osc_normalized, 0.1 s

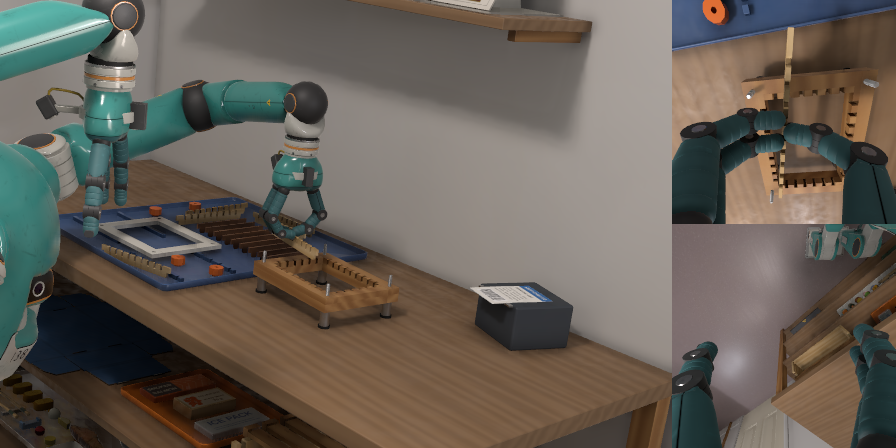R 292 -329 270, 0 0 -100, 0 100 0, 126, tips 0 -75 146, 12 74 147, -12 74 147. L 534 202 102, -1 0 -100, 88 47 -1, 0, tips 0 8 129, 12 -7 130, -12 -7 130. Base. Camera 496 -1645 637, 6 96 -26, 99 -3 11

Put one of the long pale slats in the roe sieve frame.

[0.000, 0.000, 0.000, 0.000, 0.000, 0.000, -1.00, 0.000, 0.000, 0.000, 0.000, 0.000, 0.000, 0.000, 0.000, 0.000, 0.045, -0.089, -0.005, 0.000, -0.003, 0.080, 1.00, 0.000, 0.000, 0.000, 0.000, 0.000, 0.000, 0.000, 0.000, 0.000, 0.000, 0.000, 0.000]
